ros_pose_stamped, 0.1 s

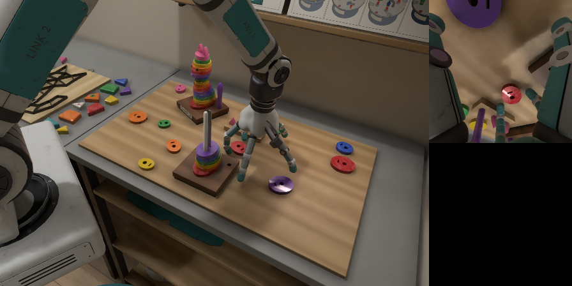R 592 26 30, -1 5 -100, -30 95 5, 145, tips 0 -118 127, 109 -36 131, 37 50 147, -36 50 146, -109 -36 131. Base. Camera 157 -409 570, 44 62 -65, 83 -56 3
pose: {position: {x: 0.5924, y: 0.0262, z: 0.0295}, orientation: {x: 0.152, y: -0.988, z: -0.025, w: 0.003}}
gripper: {position: 0.1453}
thumb: {thumb_x: 0.0000, thumb_y: -0.1184, thumb_z: 0.1268}
index: {index_x: 0.1095, index_y: -0.0356, index_z: 0.1307}
middle: {middle_x: 0.0367, middle_y: 0.0503, middle_z: 0.1469}
ring: {ring_x: -0.0358, ring_y: 0.0498, ring_z: 0.1465}
little: {little_x: -0.1095, little_y: -0.0356, little_z: 0.1307}
base: {forward: 0.0000, left: 0.0000, turn_left: 0.000}

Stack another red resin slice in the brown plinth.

pose: {position: {x: 0.5926, y: 0.0265, z: 0.0247}, orientation: {x: 0.152, y: -0.988, z: -0.025, w: 0.002}}
thumb: {thumb_x: 0.0000, thumb_y: -0.1184, thumb_z: 0.1265}
index: {index_x: 0.1112, index_y: -0.0362, index_z: 0.1291}
middle: {middle_x: 0.0372, middle_y: 0.0506, middle_z: 0.1472}
ring: {ring_x: -0.0358, ring_y: 0.0500, ring_z: 0.1464}
little: {little_x: -0.1112, little_y: -0.0362, little_z: 0.1291}
